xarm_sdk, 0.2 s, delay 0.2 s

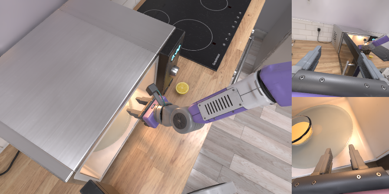R 375 -613 46, 51 -59 -62, -76 -65 0, 43. L 374 50 298, 42 -90 -7, -90 -42 3, 94. Camera 420 -341 647, -13 -44 -89, -97 26 1
right.set_servo_cartesian([375.4, -613.3, 45.7, -180.0, -51.8, -49.2])
right.set_gripper_position(393)
left.set_servo_cartesian([373.6, 50.1, 297.8, 153.8, -85.6, -38.7])
left.set_gripper_position(850)

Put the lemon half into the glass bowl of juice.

right.set_servo_cartesian([294.0, -575.4, 38.1, -175.3, -46.1, -55.0])
right.set_gripper_position(703)
left.set_servo_cartesian([373.8, 49.7, 297.6, 153.9, -85.5, -38.8])
